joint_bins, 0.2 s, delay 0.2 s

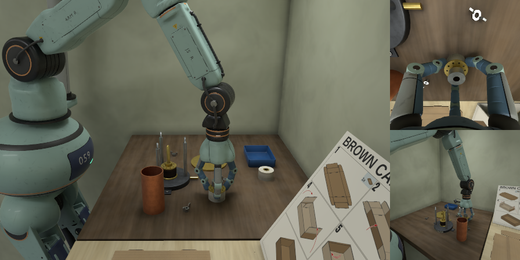R joints 8 48 98 1 30 13, 508 -73 830, 0 0 -100, 93 -38 0, 41, tips 0 -26 147, 26 15 147, -25 15 147. Torso joints 315. Camera 553 -808 1274, -13 93 -35, 99 14 0

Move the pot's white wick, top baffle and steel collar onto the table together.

128 128 128 128 128 128 102 128 122 128 132 130 128 124 130 128 128
